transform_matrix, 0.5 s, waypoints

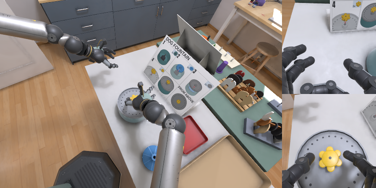R 566 103 938, 21 67 -71, 95 -30 0, 52, tips 0 -36 145, 23 101 131, 0 34 147, -23 101 131. L 615 365 952, 70 -23 -67, -31 -95 0, 53, tips 0 37 145, 23 -49 147, 0 -34 147, -23 22 97. Camera 338 -128 1522, 39 33 -86, 75 -65 9
right matrix: 0.214 0.953 0.212 0.566 0.676 -0.301 0.673 0.103 0.705 0.000 -0.709 0.938; gripper: 0.052; thumb: 0.000 -0.036 0.145; index: 0.023 0.101 0.131; middle: 0.000 0.034 0.147; ring: -0.023 0.101 0.131
left matrix: 0.639 -0.310 0.704 0.615 -0.212 -0.951 -0.226 0.365 0.740 -0.005 -0.673 0.952; gripper: 0.053; thumb: 0.000 0.037 0.145; index: 0.023 -0.049 0.147; middle: 0.000 -0.034 0.147; ring: -0.023 0.022 0.097

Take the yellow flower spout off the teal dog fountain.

right matrix: 0.214 0.955 0.204 0.567 0.674 -0.295 0.677 0.102 0.707 -0.007 -0.707 0.914; gripper: 0.053; index: 0.023 0.103 0.129; middle: 0.000 0.034 0.146; ring: -0.023 0.103 0.129
left matrix: 0.639 -0.310 0.704 0.615 -0.212 -0.951 -0.226 0.365 0.740 -0.004 -0.673 0.952; thumb: 0.000 0.036 0.145
